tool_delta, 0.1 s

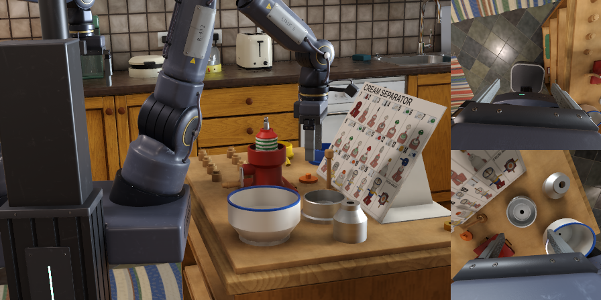R 193 365 1343, -1 100 1, -31 0 -95, 90. L -378 221 1574, 0 100 0, 100 0 -1, 110. Base. Camera 1328, -1 26 97, 100 4 0

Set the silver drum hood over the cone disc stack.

R539542511500500500500 L500500500500500500500 B500500500
